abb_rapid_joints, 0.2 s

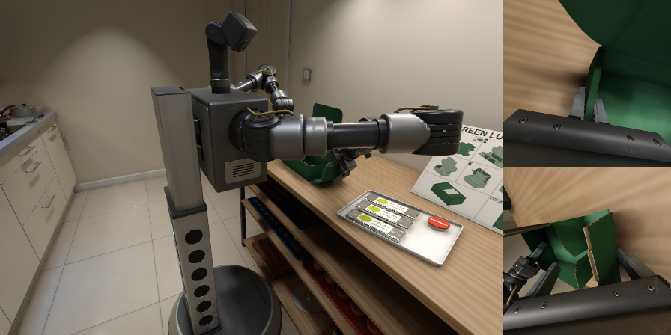R joints 98 41 -108 118 -37 7 -9, 480 -97 70, 5 64 -76, -5 -76 -65, 104. L joints 108 21 -121 130 -67 -32 13, 505 174 37, 51 -2 -86, -3 -100 0, 10. Torso joints 685. Base. Camera -210 -781 499, 39 82 -42, 90 -43 -1
T_ROB_R: MoveAbsJ [98.0,41.5,-107.7,117.6,-36.6,6.8,-8.7], vmax, fine, tool0;
T_ROB_R: g_MoveTo 104.4;
T_ROB_L: MoveAbsJ [108.2,21.2,-121.5,129.6,-67.0,-31.7,13.3], vmax, fine, tool0;
T_ROB_L: g_MoveTo 9.9;
Set_torso [685.3];
Set_base [0.0,0.0,0.0];

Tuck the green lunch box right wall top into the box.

T_ROB_R: MoveAbsJ [98.8,40.7,-105.4,118.2,-35.7,7.2,-6.2], vmax, fine, tool0;
T_ROB_R: g_MoveTo 104.0;
T_ROB_L: MoveAbsJ [107.7,20.6,-122.1,129.6,-67.4,-33.8,14.4], vmax, fine, tool0;
T_ROB_L: g_MoveTo 8.7;
Set_base [0.1,0.0,0.0];
